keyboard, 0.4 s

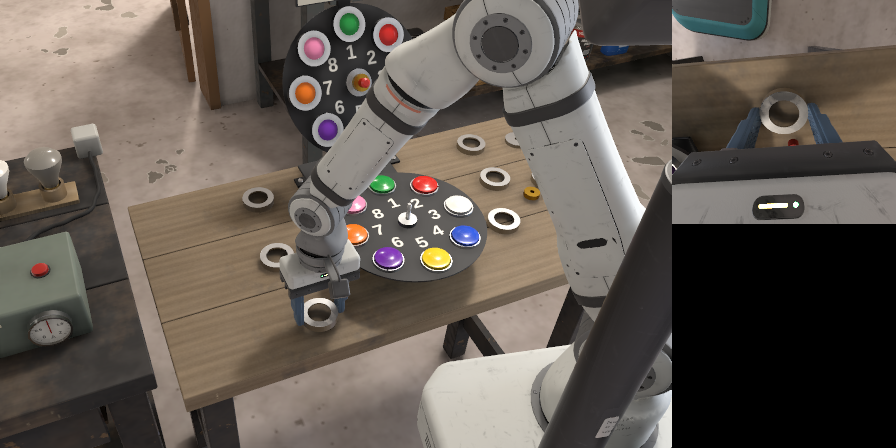R -7 821 681, 0 100 1, -92 0 -40, 58. Camera 847, 2 68 73, 100 -2 0

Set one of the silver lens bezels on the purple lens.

> d21 r71 w12 x5
